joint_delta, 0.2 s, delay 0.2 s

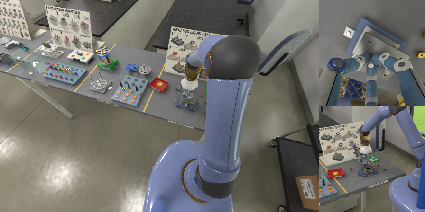R joints -21 28 -11 107 4 47 106, 491 85 83, -1 -4 -100, -14 -99 4, 2, tips 0 -11 146, 7 4 146, -7 4 146. Torso joints 528. Base. Camera 8 163 701, 52 10 -85, 18 -98 0

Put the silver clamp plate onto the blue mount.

R503505502508505482495498t500512494i486491490m514490490 B500500500
